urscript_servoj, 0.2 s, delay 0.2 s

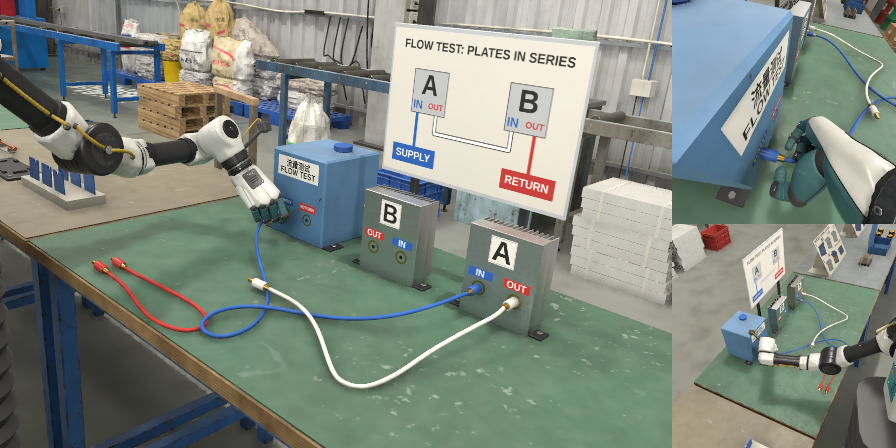R joints 42 8 45 -28 -76 123, 611 -422 866, 46 -3 -89, -39 -91 -18, 15, tips 17 26 107, 17 68 108, 6 44 73, -10 40 64, -22 39 59. Torso joints 399. Base. Camera -617 -1103 1347, 87 37 -33, 41 -91 7
servoj([0.7306, 0.1435, 0.7920, -0.4955, -1.3298, 2.1543])
rq_move(215)
set_thumb([0.017, 0.026, 0.107])
set_index([0.017, 0.068, 0.108])
set_middle([0.006, 0.044, 0.073])
set_ring([-0.010, 0.040, 0.064])
set_little([-0.022, 0.039, 0.059])
set_torso([0.399])
set_base([0.000, 0.000, 0.0000])

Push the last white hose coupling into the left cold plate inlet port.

servoj([0.7089, 0.1440, 0.8651, -0.4945, -1.3725, 2.1232])
set_middle([0.006, 0.044, 0.074])
set_ring([-0.010, 0.040, 0.066])
set_little([-0.021, 0.040, 0.059])
